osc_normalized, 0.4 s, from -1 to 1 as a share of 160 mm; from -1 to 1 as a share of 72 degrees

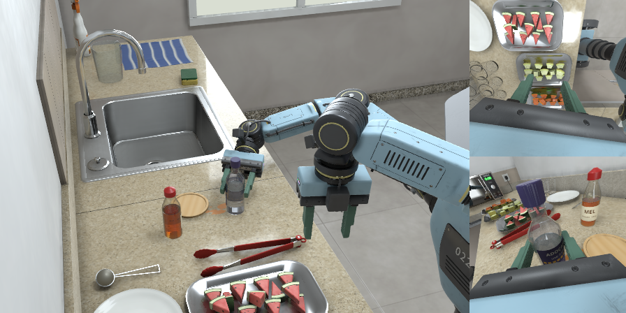R 463 -442 1024, 50 83 -25, 86 -51 1, 54. L 428 -7 1249, 0 0 -100, -97 23 0, 55. Camera 772 580 1841, -24 -80 -55, -96 29 0

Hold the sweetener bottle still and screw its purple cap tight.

[0.001, 0.000, 0.006, 0.000, 0.000, 0.000, 0.20, 0.000, 0.000, 0.000, 0.000, 0.000, 0.000, -0.01]
